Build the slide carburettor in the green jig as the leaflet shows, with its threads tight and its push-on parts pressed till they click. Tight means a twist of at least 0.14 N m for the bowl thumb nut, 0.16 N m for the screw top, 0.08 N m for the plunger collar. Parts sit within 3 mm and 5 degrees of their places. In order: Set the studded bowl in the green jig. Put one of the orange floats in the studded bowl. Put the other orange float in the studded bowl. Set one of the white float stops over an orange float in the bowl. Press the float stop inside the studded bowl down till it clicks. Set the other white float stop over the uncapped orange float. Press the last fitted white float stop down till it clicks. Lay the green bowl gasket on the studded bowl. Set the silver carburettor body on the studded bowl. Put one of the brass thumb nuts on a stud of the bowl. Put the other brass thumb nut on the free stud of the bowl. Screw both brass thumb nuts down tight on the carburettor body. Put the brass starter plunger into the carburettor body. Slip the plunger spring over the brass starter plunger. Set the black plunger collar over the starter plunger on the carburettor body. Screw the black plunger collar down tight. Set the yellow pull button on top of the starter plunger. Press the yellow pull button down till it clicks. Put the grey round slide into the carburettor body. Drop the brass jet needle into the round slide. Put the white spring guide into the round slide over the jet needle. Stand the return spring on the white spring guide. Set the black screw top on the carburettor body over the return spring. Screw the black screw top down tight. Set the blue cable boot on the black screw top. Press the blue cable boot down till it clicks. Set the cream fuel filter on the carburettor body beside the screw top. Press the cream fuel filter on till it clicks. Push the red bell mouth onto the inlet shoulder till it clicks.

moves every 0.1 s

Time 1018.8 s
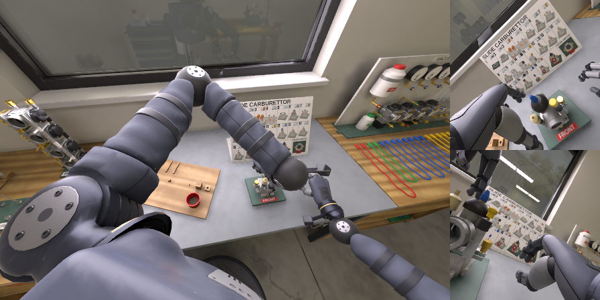C548 R580638332484570570505430571023t515528624i524566625m506566626r490540566l479539560e620595214 L538616324499600505508505400095t516510624i522398626m506403626r490460565l478460556e481542342 E532548

Lm501488500
Li501497499l500500502
L500499500t500495501i500505501m500506500l501501503
L500491500t500488501i500512501m500511499
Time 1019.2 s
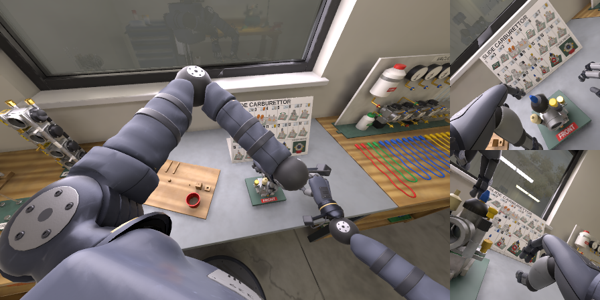C548 R580638332484570570505430571023t515528624i524566625m506566626r490540566l479539560e620595214 L538616324499600505508505400096t515510624i523397625m506399626r490460566l479460559e481542342 E532548

L498483501t500484501i500513501m500511500
L493481505500502499500t500487500i501511500m500511500
L489483509499505499500t500493501i500502500m500505500
L486491511498510498500t501474498i499513500m500516498r500500498l500500498
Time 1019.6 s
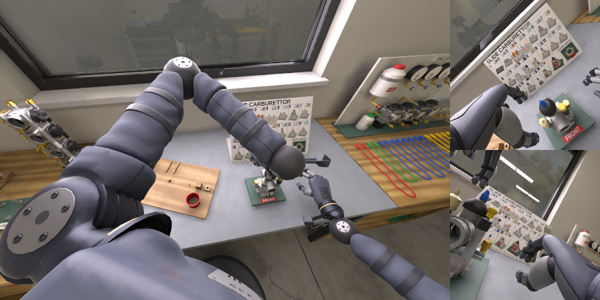C548 R580638332484570570505430571023t515528624i524566625m506566626r490540566l479539560e620595214 L536609326500600505504505400070t515495624i524409626m506410625r490460566l479461560e475538344 E532548

L486499511498515497500t500494500i500501500m500502500r499500500l500501500
L483506513498518497500t501480497i500511500m500509499r500500498l500500498e453498505
L480508516498519497500t499513500i501497500m500495501r500500501l500500501
L478508517497519496500
